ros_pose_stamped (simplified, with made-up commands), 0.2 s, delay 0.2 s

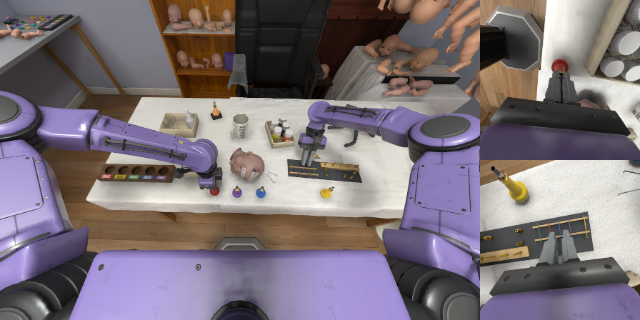R 484 -291 50, -49 5 -87, 11 99 0, 14. L 363 105 76, 0 0 -100, 100 0 0, 7. Base. Head 0 58. Camera 119 0 652, 53 0 -85, 0 -100 0
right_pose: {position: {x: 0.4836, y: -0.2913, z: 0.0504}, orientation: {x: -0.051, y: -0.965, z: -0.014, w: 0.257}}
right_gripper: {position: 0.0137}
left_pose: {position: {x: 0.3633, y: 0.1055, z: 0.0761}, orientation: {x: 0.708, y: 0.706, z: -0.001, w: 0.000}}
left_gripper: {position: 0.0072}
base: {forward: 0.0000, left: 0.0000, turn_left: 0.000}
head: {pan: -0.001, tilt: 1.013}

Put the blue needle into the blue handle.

right_pose: {position: {x: 0.4859, y: -0.2920, z: 0.0256}, orientation: {x: -0.059, y: -0.963, z: -0.015, w: 0.261}}
left_pose: {position: {x: 0.3637, y: 0.1055, z: 0.0755}, orientation: {x: 0.708, y: 0.706, z: -0.002, w: 0.000}}
left_gripper: {position: 0.0000}
base: {forward: 0.0001, left: 0.0000, turn_left: 0.000}
head: {pan: -0.002, tilt: 1.011}
